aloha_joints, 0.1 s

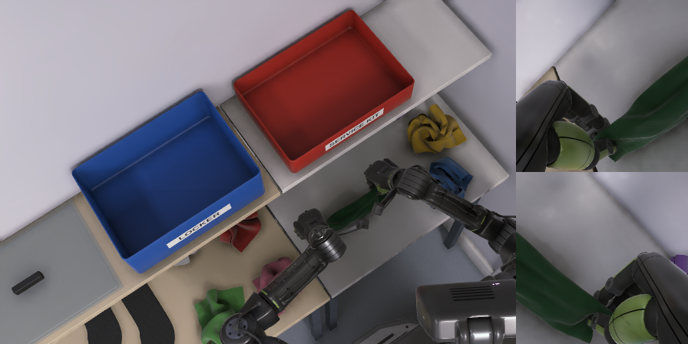R joints 21 24 -24 112 19 -87 23, 483 -178 59, -5 -2 -100, 99 13 -5, 0, tips 16 39 124, 22 54 127, 2 48 125, -13 47 122, -28 49 109. L joints 66 26 -88 105 33 -77 76, 476 26 63, -4 1 -100, -99 14 4, 0, tips 17 -40 125, 21 -54 127, 4 -53 126, -13 -47 121, -28 -49 110. Torso joints 426. Base. Camera -11 321 1932, 36 -13 -92, -55 -83 -10
[1.147, 0.448, -1.539, 1.838, 0.568, -1.352, 1.333, 0.00, 0.017, -0.040, 0.125, 0.021, -0.054, 0.127, 0.004, -0.053, 0.126, -0.013, -0.047, 0.121, -0.028, -0.049, 0.110, 0.362, 0.427, -0.419, 1.948, 0.332, -1.514, 0.407, 0.00, 0.016, 0.039, 0.124, 0.022, 0.054, 0.127, 0.002, 0.048, 0.125, -0.013, 0.047, 0.122, -0.028, 0.049, 0.109, 0.426, 0.000, 0.000, 0.000]

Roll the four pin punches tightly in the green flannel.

[1.148, 0.454, -1.536, 1.855, 0.570, -1.363, 1.337, 0.00, 0.021, -0.079, 0.104, 0.019, -0.030, 0.115, 0.005, -0.041, 0.120, -0.013, -0.047, 0.122, -0.028, -0.049, 0.110, 0.353, 0.434, -0.415, 1.972, 0.336, -1.527, 0.411, 0.00, 0.020, 0.075, 0.105, 0.018, 0.028, 0.114, 0.005, 0.039, 0.120, -0.013, 0.047, 0.122, -0.028, 0.049, 0.109, 0.426, 0.000, 0.000, 0.000]
